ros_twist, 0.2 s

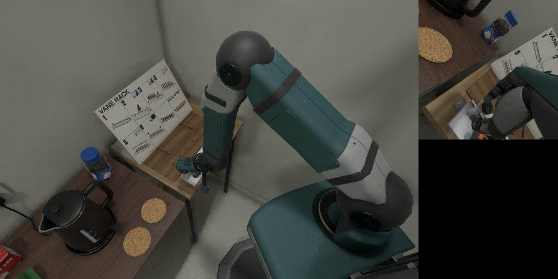R 435 274 96, 16 -12 -98, 64 77 1, 19, tips 15 23 124, 16 70 125, 6 44 74. Base. Camera -9 342 878, 59 -20 -79, -32 -95 0

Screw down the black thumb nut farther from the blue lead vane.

twist: {linear: {x: 0.049, y: 0.011, z: 0.002}, angular: {x: -0.27, y: -0.31, z: 0.45}}
gripper: {position: 0.020}
thumb: {thumb_x: 0.000, thumb_y: 0.000, thumb_z: 0.000}
index: {index_x: 0.000, index_y: 0.000, index_z: 0.000}
middle: {middle_x: 0.000, middle_y: 0.000, middle_z: 0.000}
cmd_vel: {linear: {x: 0.000, y: 0.000}, angular: {z: 0.00}}
